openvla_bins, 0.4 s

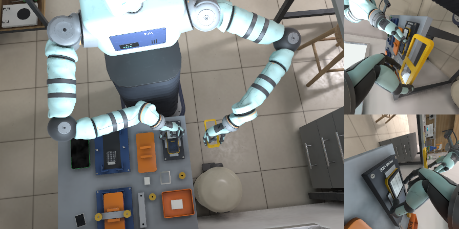R 0 101 1173, 4 72 69, 99 -10 4, 29, tips 13 11 91, 13 69 92, 5 37 55. L 164 112 1115, 5 70 71, 99 -10 4, 28, tips 13 -12 104, 13 -68 105, 5 -38 52. Camera 1179, 0 -26 -97

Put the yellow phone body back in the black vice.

128 127 125 128 128 128 94 128 127 127 128 128 127 128 128 131 128 128 128 128 128 128 43 128 128 128 128 128 128 128 128 128
